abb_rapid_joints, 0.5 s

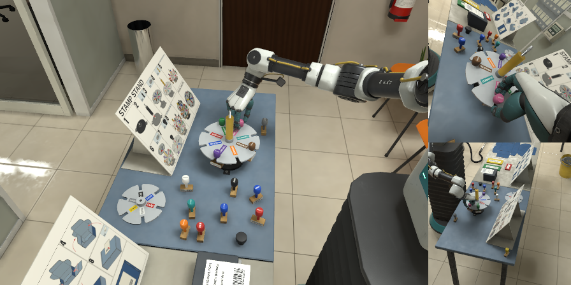R joints 16 54 67 87 -81 -75, 411 -517 116, 0 3 -100, 58 81 2, 30, tips 15 24 124, 24 70 125, 6 70 125, -10 40 64, -21 38 58. Torso joints 445. Base. Camera 371 357 888, 11 -70 -71, -99 -14 -1
MoveAbsJ [16.1,53.5,67.4,87.4,-81.3,-74.6], vmax, fine, tool0;
g_MoveTo 30.5;
Set_thumb [14.8,24.0,124.4];
Set_index [23.7,69.5,125.1];
Set_middle [6.3,69.5,124.8];
Set_ring [-9.9,39.6,64.4];
Set_little [-21.1,38.1,57.7];
Set_torso [444.9];
Set_base [0.0,0.0,0.0];

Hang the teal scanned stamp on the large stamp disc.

MoveAbsJ [29.3,49.2,70.2,78.3,-93.2,-68.7], vmax, fine, tool0;
g_MoveTo 34.9;
Set_thumb [14.8,21.7,124.2];
Set_index [23.7,71.7,125.1];
Set_middle [6.3,71.8,124.8];
Set_ring [-9.9,40.6,66.4];
Set_little [-21.1,39.1,58.7];
